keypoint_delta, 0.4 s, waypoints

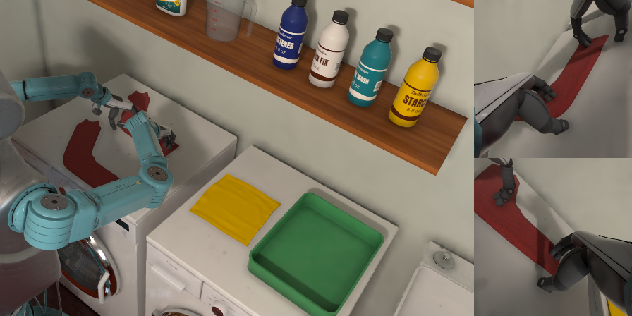R -118 1116 1230, 3 100 4, 58 -5 81, 54, tips 15 12 124, 21 81 125, 4 81 126. L -265 1116 1349, 5 100 3, -86 6 -50, 56, tips 15 -11 124, 21 -82 125, 4 -82 125. Base. Camera 1982, 9 67 74, 99 -14 0

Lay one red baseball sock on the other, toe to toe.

R502503502515498523489499485t500506501i500491500m500491500 L504502503520499512480501488t500495500i500509500m500508500 B500500500
